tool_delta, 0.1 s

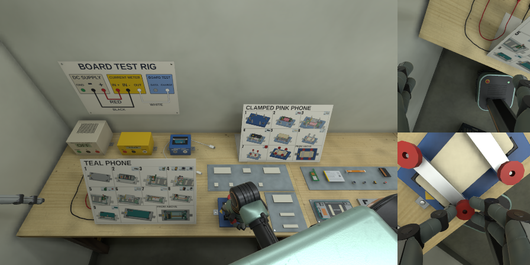R 137 777 221, 0 100 0, 77 0 -64, 16, tips 0 -18 145, 12 15 146, -12 17 146. L -524 524 172, -6 98 16, 94 0 34, 126, tips 0 75 145, 12 -74 147, -12 -74 147. Base. Head -20 49. Camera 833, 0 76 65, 100 0 0

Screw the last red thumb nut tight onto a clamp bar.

R499500499500500501487t500502499i500499500m500499500 L500500500 B500500500 E501500
